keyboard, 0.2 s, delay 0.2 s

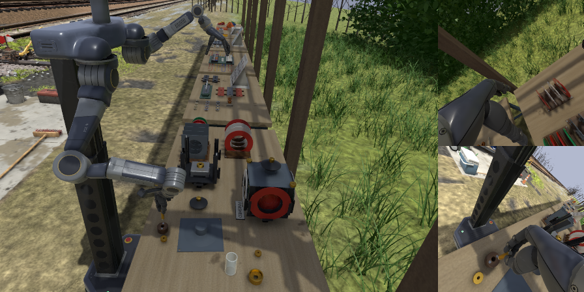R -183 741 820, 0 100 0, -47 0 88, 1, tips 15 37 123, 25 54 126, 6 52 125, -10 42 56, -22 42 51. L 3 306 1618, 0 100 0, -100 0 2, 96, tips 15 12 123, 21 -106 124, 4 -106 125, -13 -107 122, -28 -104 102. Base. Camera 841, 2 48 87, 100 -5 0

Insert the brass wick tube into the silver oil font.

R> d12 r25 w34 e6 x1
